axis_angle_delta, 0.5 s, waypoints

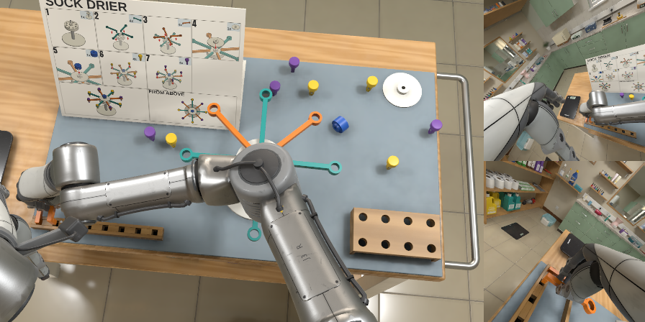R 750 -61 74, 0 0 -100, 69 73 0, 5, tips 17 41 135, 25 61 136, 7 62 135, -12 62 132. L 560 -49 483, 0 0 -100, -100 0 0, 104, tips 9 10 133, 25 -112 135, 6 -113 135, -11 -113 131. Base. Camera 258 -165 1165, 27 -23 -94, -64 -77 1

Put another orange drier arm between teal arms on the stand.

right position: -5.1 -6.4 8.0; rotation: 0.00 0.02 -1.00 22.3; gripper: 0.0; thumb: 0.2 1.8 -0.6; index: -0.2 -1.2 -0.5; middle: 0.0 -0.4 -0.2; ring: 0.0 -0.4 -0.1
left position: -0.1 0.0 0.0; rotation: -0.18 -0.98 -0.10 0.1
base: 0.0 0.0 0.0
